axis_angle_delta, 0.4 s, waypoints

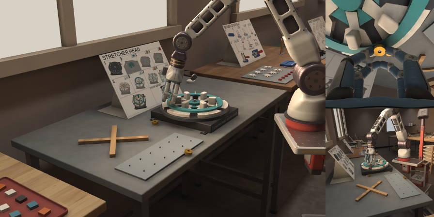R 857 -31 93, 25 1 -97, -5 100 0, 20, tips 18 -18 146, 18 18 146, -18 5 141, -18 -5 141. Base. Camera 771 1427 584, 7 -94 -34, -100 -7 -2

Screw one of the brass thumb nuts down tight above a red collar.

position: -0.2 -0.4 0.0; rotation: 0.00 0.00 -1.00 14.0; gripper: 0.6; thumb: 0.0 2.6 -1.3; index: 0.0 -3.6 -2.0; middle: 0.0 -2.1 -1.3; ring: 0.0 2.1 -1.3
base: 0.0 0.0 0.0
